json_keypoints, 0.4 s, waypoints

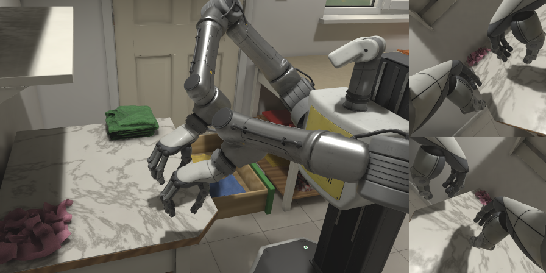R 592 -38 881, 16 1 -99, 96 24 16, 38, tips 14 24 134, 25 78 135, 7 77 135, -11 78 131. L 590 93 883, 16 0 -99, -96 22 -16, 37, tips 14 -24 134, 25 -77 135, 7 -78 135, -11 -78 131. Base. Camera 787 743 1457, -31 -82 -49, -94 32 5
{"right": {"points": [571.8, -40.2, 999.7, 564.0, -45.3, 876.7, 619.2, -31.7, 886.1], "thumb": [14.1, 23.7, 134.2], "index": [24.5, 77.5, 135.4], "middle": [6.7, 77.4, 135.2], "ring": [-11.2, 78.1, 131.3]}, "left": {"points": [570.4, 93.7, 1001.4, 562.7, 99.6, 878.4, 617.4, 87.3, 887.6], "thumb": [14.3, -24.4, 134.2], "index": [24.8, -77.2, 135.3], "middle": [6.6, -77.5, 135.4], "ring": [-11.4, -77.8, 131.3]}, "base": [0.0, 0.0, 0.000]}

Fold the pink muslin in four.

{"right": {"points": [597.1, -55.0, 1000.5, 588.8, -59.5, 877.4, 644.6, -47.2, 886.8], "thumb": [14.6, 23.4, 134.2], "index": [24.5, 77.6, 135.4], "middle": [6.9, 77.7, 135.2], "ring": [-11.2, 78.5, 131.3]}, "left": {"points": [598.4, 92.6, 999.7, 596.9, 96.0, 876.5, 650.3, 84.5, 888.2], "thumb": [14.3, -25.4, 134.2], "index": [24.8, -77.0, 135.3], "middle": [6.6, -76.0, 135.4], "ring": [-11.4, -76.8, 131.3]}, "base": [-0.1, -0.1, 0.000]}
